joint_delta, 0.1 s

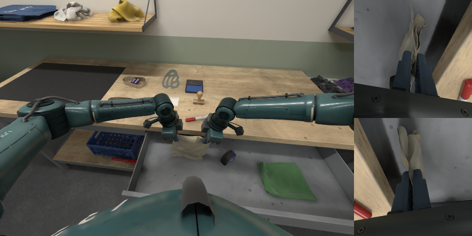R joints 86 27 -115 90 86 -51 -26, 487 -79 669, 10 19 -98, -99 -1 -10, 3. L joints 69 26 -90 88 72 -67 -27, 488 49 670, 10 -20 -97, 99 -1 10, 7. Torso joints 502. Base. Head 6 46. Camera 109 8 1185, 69 7 -72, 10 -100 0

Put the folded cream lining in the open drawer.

R492503494514481508518497 L489505494514486507514499 B500500500 E500500
